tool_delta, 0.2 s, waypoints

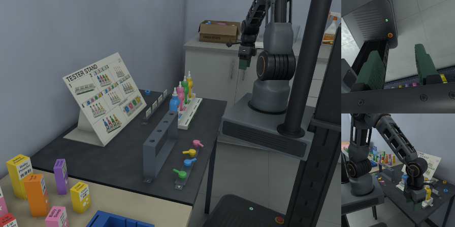R 385 404 1413, 0 100 0, 50 0 87, 49. Base. Camera 609, 1 44 90, 100 -2 0

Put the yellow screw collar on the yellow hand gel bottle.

R500500500500500501500 B559503561
